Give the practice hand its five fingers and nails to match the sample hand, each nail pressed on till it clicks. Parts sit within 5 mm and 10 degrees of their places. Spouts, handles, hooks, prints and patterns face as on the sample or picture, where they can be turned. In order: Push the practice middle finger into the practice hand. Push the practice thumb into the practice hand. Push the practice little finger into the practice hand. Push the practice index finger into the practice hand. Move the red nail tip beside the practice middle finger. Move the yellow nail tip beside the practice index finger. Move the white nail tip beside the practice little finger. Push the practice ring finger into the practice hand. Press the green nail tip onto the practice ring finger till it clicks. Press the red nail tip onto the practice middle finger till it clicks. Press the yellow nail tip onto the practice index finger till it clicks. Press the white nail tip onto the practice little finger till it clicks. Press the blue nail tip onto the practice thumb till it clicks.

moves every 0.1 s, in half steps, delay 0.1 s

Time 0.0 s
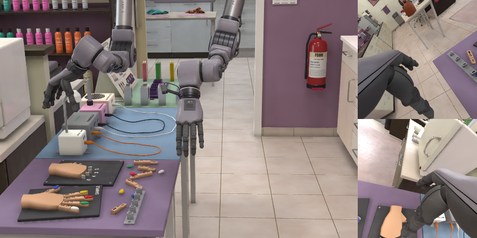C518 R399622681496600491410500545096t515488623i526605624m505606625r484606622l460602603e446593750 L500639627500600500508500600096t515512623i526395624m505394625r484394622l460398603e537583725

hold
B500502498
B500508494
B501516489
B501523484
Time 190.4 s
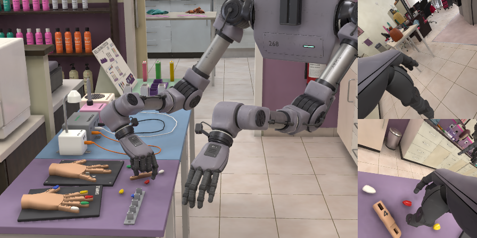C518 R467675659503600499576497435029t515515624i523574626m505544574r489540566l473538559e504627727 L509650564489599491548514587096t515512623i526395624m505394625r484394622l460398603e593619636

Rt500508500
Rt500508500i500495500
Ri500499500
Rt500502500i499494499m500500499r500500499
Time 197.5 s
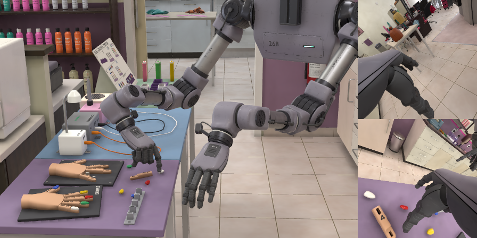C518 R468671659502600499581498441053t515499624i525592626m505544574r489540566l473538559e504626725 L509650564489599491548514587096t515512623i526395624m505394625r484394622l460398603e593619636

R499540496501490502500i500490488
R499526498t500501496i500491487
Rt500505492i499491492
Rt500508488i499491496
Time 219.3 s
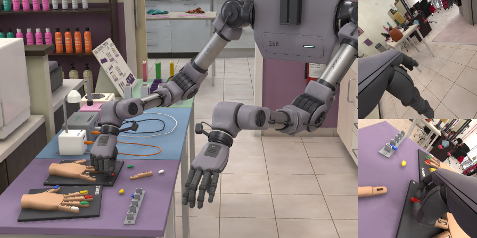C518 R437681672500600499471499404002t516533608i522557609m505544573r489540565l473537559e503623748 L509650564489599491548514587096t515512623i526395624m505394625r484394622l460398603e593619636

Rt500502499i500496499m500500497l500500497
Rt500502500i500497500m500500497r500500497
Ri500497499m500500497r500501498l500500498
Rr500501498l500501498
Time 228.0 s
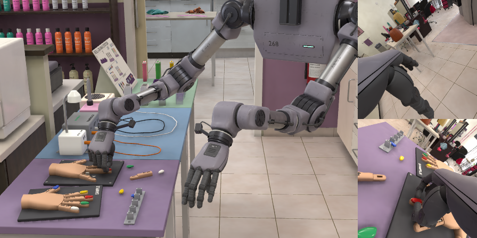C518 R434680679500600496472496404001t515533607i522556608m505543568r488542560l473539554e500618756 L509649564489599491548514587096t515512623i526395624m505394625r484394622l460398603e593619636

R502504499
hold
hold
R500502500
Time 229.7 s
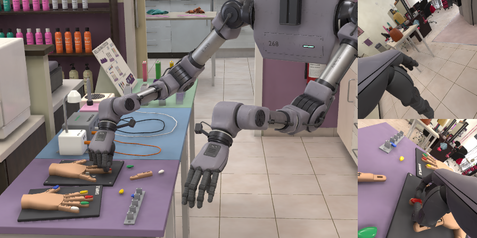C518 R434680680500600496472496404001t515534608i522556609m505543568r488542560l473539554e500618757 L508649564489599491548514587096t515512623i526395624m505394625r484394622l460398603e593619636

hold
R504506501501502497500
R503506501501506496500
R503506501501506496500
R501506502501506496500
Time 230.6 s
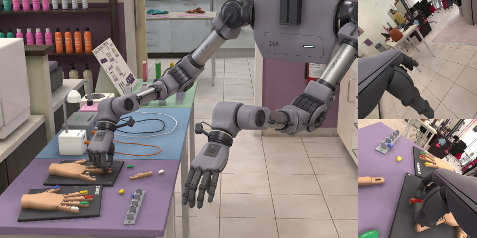C518 R434680679506600496466498406001t515533608i522556609m505543568r488542560l473539554e499618755 L509650564489599491548514587096t515512623i526395624m505394625r484394622l460398603e593619636

hold
hold
R503510501
R505512503
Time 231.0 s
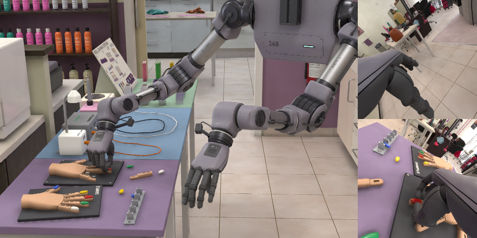C518 R434680679507600495464498407001t515533607i522555609m505543568r488542560l473539554e499618755 L509650564489599491548514587096t515512623i526395624m505394625r484394622l460398603e593619636

R505512503
R505512503
hold
hold
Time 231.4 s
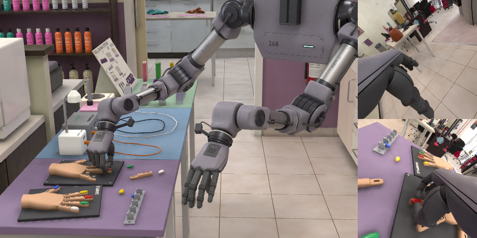C518 R434680679506600495464497407001t515533607i522555608m505543568r488542560l473539554e500618756 L509650564489599491548514587096t515512623i526395624m505394625r484394622l460398603e593619636

R505516503
R508520504
Rt501505499i500498501
hold
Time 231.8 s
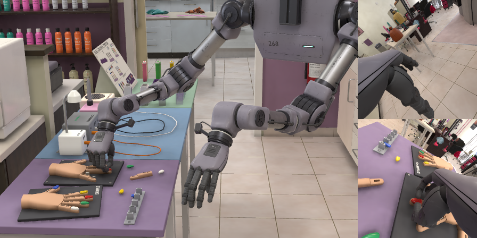C518 R434680679506600495464497407001t515533607i522555607m505543568r488542560l473539554e500618756 L508649564489599491548514587096t515512623i526395624m505394625r484394622l460398603e593619636

Rt501504500i500496500
hold
hold
R505514503
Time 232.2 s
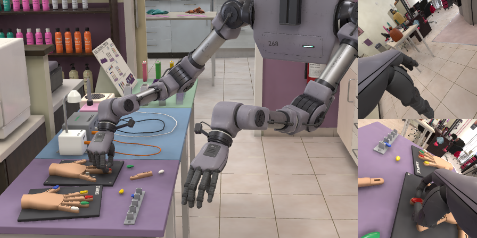C518 R434681679506600495464497407001t515533606i522555608m505543568r488542560l473539554e500618756 L508650564489599491548514587096t515512623i526395624m505394625r484394622l460398603e593619636

R505510503
R504508501
R503504501
R503504501
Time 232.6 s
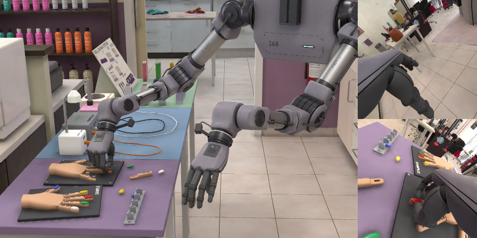C518 R434680679507600495464498407001t515533607i522555608m505543568r488542560l473539554e500618756 L509650564489599491548514587096t515512623i526395624m505394625r484394622l460398603e593619636

R501502502
R500500500
R500500500
hold
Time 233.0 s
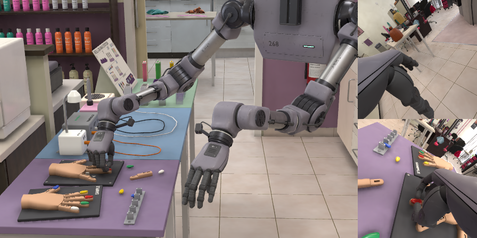C518 R434680679507600495464498407001t515533608i522555609m505543568r488542560l473539554e499618756 L509650564489599491548514587096t515512623i526395624m505394625r484394622l460398603e593619636

Ri500496498m500501499r500500499l500500499
Rm500501498l500501499
Rt501503499i500497498
hold
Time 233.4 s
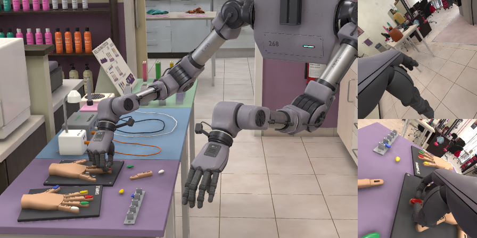C518 R434680679507600495464498407002t515533608i522555609m505544566r488542559l472539553e499618756 L509650564489599491548514587096t515512623i526395624m505394625r484394622l460398603e593619636

R500500500m500500501
R498498501i500498499
hold
hold
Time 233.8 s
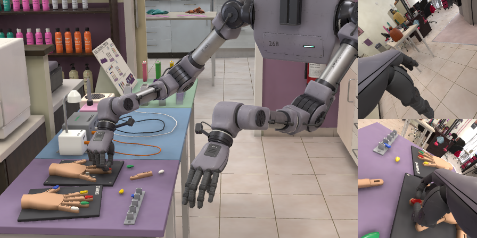C518 R434679680507600495464498407001t515533608i522554608m505544567r488542559l472539553e499618756 L509650564489599491548514587096t515512623i526395624m505394625r484394622l460398603e593619636

hold
Rt501502500i500499500
Rt499500500i500499500
Rt500499500i500501500
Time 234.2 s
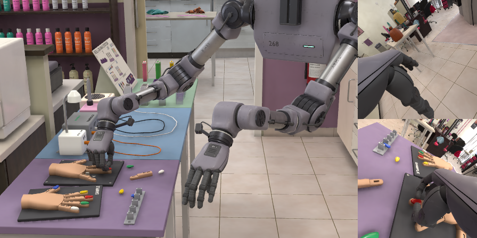C518 R434679679507600495464498407002t515532608i522554608m505544567r488542559l472539553e499618756 L509650564489599491548514587096t515512623i526395624m505394625r484394622l460398603e593619636

R500500500
Rt500498500i500502500
Ri500502500
Rt500496500i500504500
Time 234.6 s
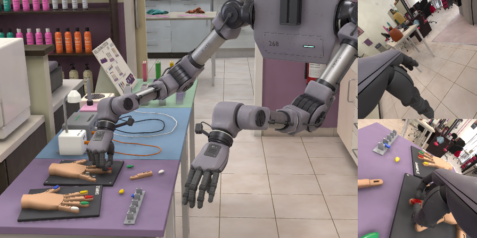C518 R434679680507600495464498407004t515531608i522556608m505544567r488542559l472539553e499618756 L509650564489599491548514587096t515512623i526395624m505394625r484394622l460398603e593619636

Rt501498500i501506501m500499503r500499503l500499503
Rt501500500m500499505r500499505l500499504
Ri500504501m500500505r500499505l500499504
Rm500500504r500499504l500499503
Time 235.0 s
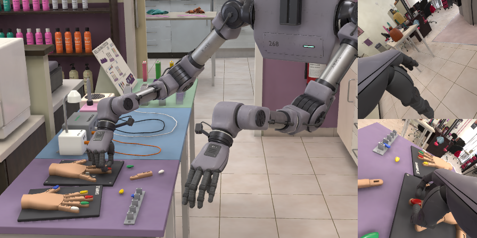C518 R434679680507600495464498407008t515529608i522562609m505544571r489540564l473538557e499618756 L509650564489599491548514587096t515512623i526395624m505394625r484394622l460398603e593619636

Rl500499502
hold
Rm500500501l500500501
hold
R500494500
R500482500
R492476501501500504500
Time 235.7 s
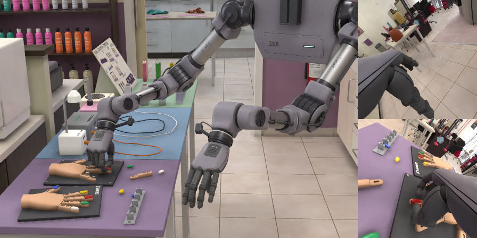C518 R434678679507600495464498407008t515530608i522563609m505543574r489540566l473538560e499617757 L509650564489599491548514587096t515512623i526395624m505394625r484394622l460398603e593619636

R480478502502500512500
R479484500502500512500
R490492501
R498498501501500502500
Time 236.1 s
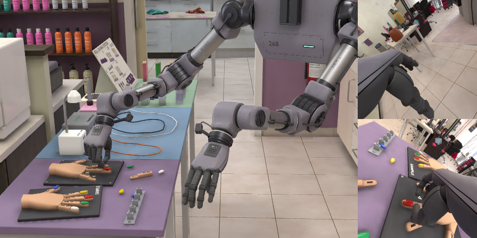C518 R430674680500600496464497407008t515530608i522563609m505543574r489540566l473538560e498616757 L509650564489599491548514587096t515512623i526395624m505394625r484394622l460398603e593619636

hold
hold
R492494488
R482488476
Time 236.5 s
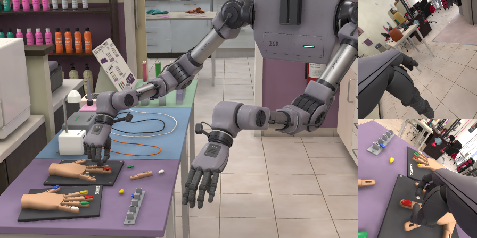C518 R430674680500600497464497407008t515530608i522563609m505543574r489540566l473538560e498616756 L509650564489599491548514587096t515512623i526395624m505394625r484394622l460398603e593619636

R474480464
R472476459
R476478464
R481486474
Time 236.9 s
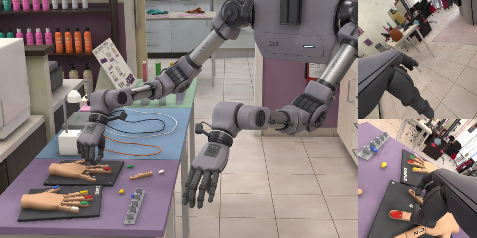C518 R424670672500600496464496407008t515530608i522563609m505543574r489540566l473538560e495617746 L509650564489599491548514587096t515512623i526395624m505394625r484394622l460398603e593619636

R489494487
R497498497
hold
hold
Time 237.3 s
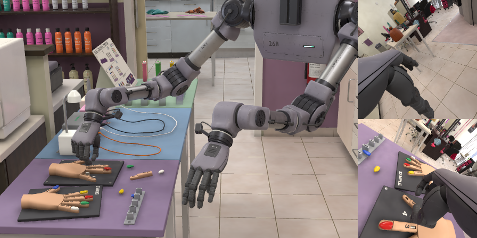C518 R422668670500600497464497407008t515530608i522563609m505543574r489540566l473538560e494618743 L509650564489599491548514587096t515512623i526395624m505394625r484394622l460398603e593619636

R507500502500512500500t500498500i500502500
R514500506500526500500t500495500i500505500
R523504512501538497500t500491501i501508500
R526502515503548495500t500490500i501510500
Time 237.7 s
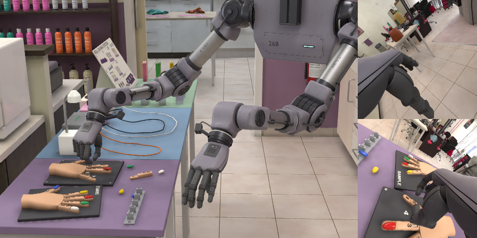C518 R425668670500600497452497412013t515527608i523566609m505543574r489540566l473538560e498620747 L509650564489599491548514587096t515512623i526395624m505394625r484394622l460398603e593619636

R528500514503554495500t500489502i501511502
R530502514501556496500t500489506i501511507
R531504513501554496500t500489511i501511511
R532502515501556496500t500489513i501511513
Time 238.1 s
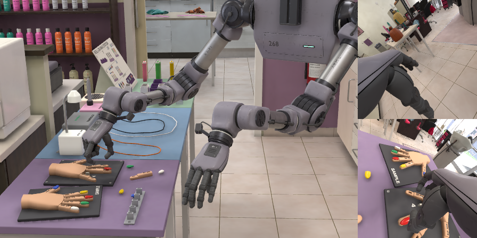C518 R431669674502600497421500438034t515513613i524581615m505543574r489540566l473538560e507626749 L509650564489599491548513587096t515512623i526395624m505394625r484394622l460398603e593619636

R530500514500554494500t500494509i500506509
R530502514500556494500i500502504
R530502514500554494500
R531502513498554494500t500499500
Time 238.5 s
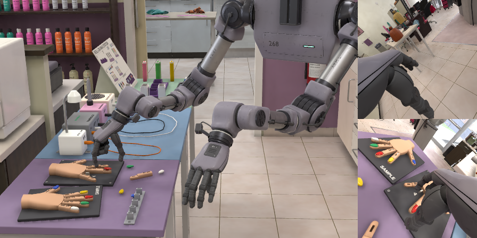C518 R438669677505600496403504476046t515505624i524589626m505543574r489540566l473538560e515631745 L509650564489599491548514587096t515512623i526395624m505394625r484394622l460398603e593619636

R530502516498554494500t500498500
R528502514499552496500
R522502510499542496500
R516502505499528496500
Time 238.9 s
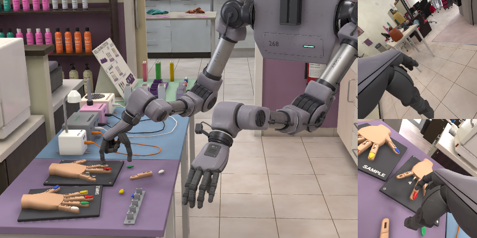C518 R444669680506599491401507515048t515503624i524589626m505543574r489540566l473538560e521634740 L509650564489599491548514587096t515512623i526395624m505394625r484394622l460398603e593619636

R507500502501514497500
hold
R500500500
R500500500500500500500
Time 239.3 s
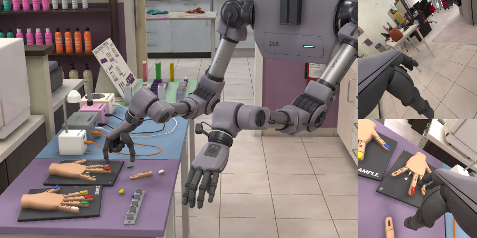C518 R446669680506599491403508524048t515503624i524589626m505543574r489540566l473538560e522635738 L509650564489599491548514587096t515512623i526395624m505394625r484394622l460398603e593619636

hold
R500502500
R498510501
R496518501501500497500
R496514501
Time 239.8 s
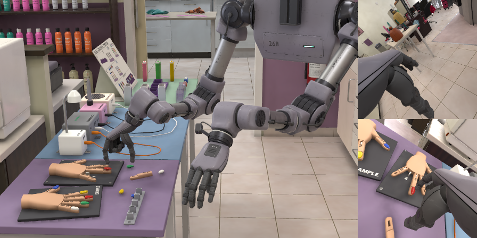C518 R445671681507599491403509524048t515503624i524589626m505543574r489540566l473538560e522635738 L509650564489599491548514587096t515512623i526395624m505394625r484394622l460398603e593619636

hold
hold
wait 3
R499498498
hold
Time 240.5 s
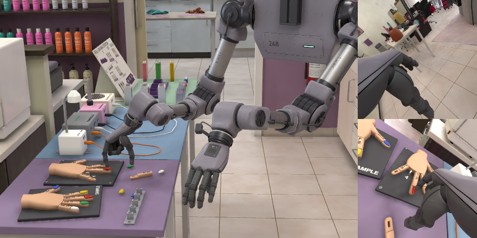C518 R445672681507599491403509524048t515503624i524589626m505543574r489540566l473538560e522635738 L509650564489599491548514587096t515512623i526395624m505394625r484394622l460398603e593619636

hold
hold
R501504502
R501506502
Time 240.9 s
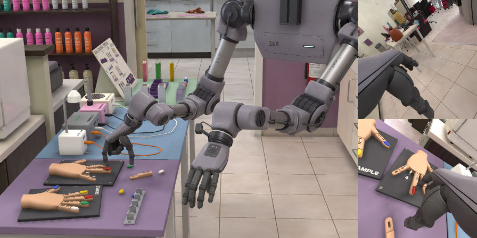C518 R445672680507599491403509524048t515503624i524589626m505543574r489540566l473538560e522635738 L509650564489599491548514587096t515512623i526395624m505394625r484394622l460398603e593619636

R500506500
R502504499
R501502497
R499504498
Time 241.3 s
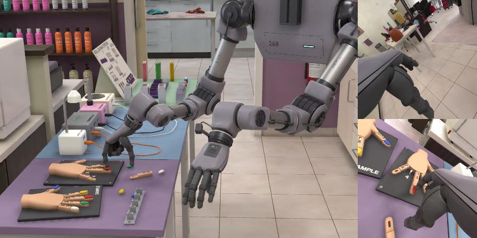C518 R445673680507599491403509524048t515503624i524589626m505543574r489540566l473538560e522635738 L509650564489599491548514587096t515512623i526395624m505394625r484394622l460398603e593619636

R499504498
R501504497500500500500
R503506497
hold
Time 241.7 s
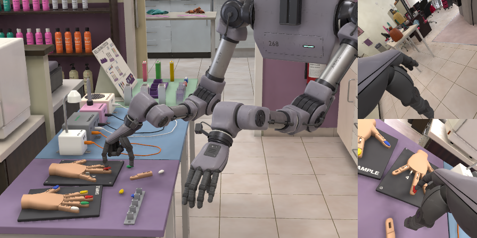C518 R445673680506599491403508524048t515503624i524590626m505543574r489540566l473538560e522635737 L509650564489599491548514587096t515512623i526395624m505394625r484394622l460398603e593619636

hold
R502508499i500499500
hold
hold
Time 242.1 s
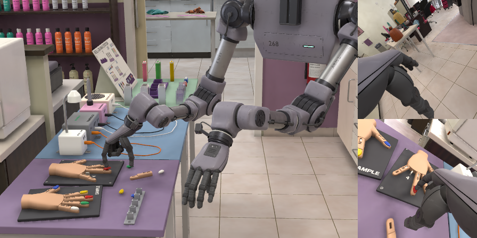C518 R445673680506599491403508524048t515503624i524590626m505543574r489540566l473538560e523635737 L509650564489599491548514587096t515512623i526395624m505394625r484394622l460398603e593619636

hold
R504508499501500502500
R506508500499500504500
R506508500499500504500
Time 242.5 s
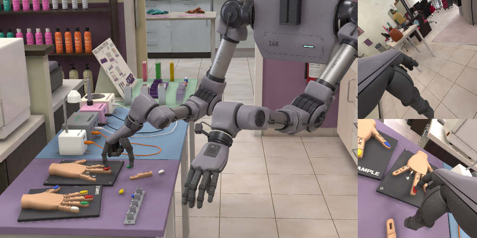C518 R445673680503600491403505525048t515503624i524590625m505543574r489540566l473538560e524636737 L509650564489599491548514587096t515512623i526395624m505394625r484394622l460398603e593619636

R506508500500500506500
R506508498500500506500i500498500
R506508500500500506500
R504508501500500506500
